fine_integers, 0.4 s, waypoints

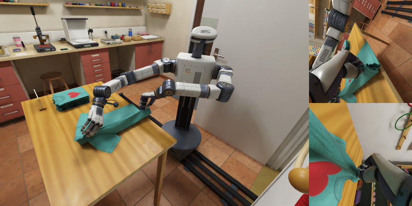R 808 -448 78, 52 -41 -75, 68 73 8, 0, tips 14 38 125, 21 53 126, 4 52 126, -12 47 122, -27 49 109. L 511 -256 77, 31 -29 -91, 54 84 -8, 0, tips 14 -46 123, 23 -56 127, 6 -46 124, -12 -47 122, -27 -49 109. Base. Camera 1241 -23 625, -81 -19 -55, -26 96 5
80772,-44810,7798,9241,22502,-2515,0,1419,3813,12519,2102,5313,12643,397,5250,12623,-1245,4729,12199,-2722,4898,10942,51115,-25635,7729,7529,26336,-2748,0,1409,-4632,12314,2254,-5649,12689,575,-4594,12429,-1240,-4719,12197,-2725,-4875,10950,0,0,0

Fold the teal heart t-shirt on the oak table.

79371,-47003,10378,8990,22500,-3139,0,2112,8231,9944,1874,2703,11352,507,3794,11816,-1245,4722,12199,-2724,4892,10942,49697,-27718,10346,7428,26146,-3067,0,2020,-8242,10038,1906,-2915,11346,558,-3736,11856,-1241,-4721,12201,-2718,-4871,10950,-5,2,-2
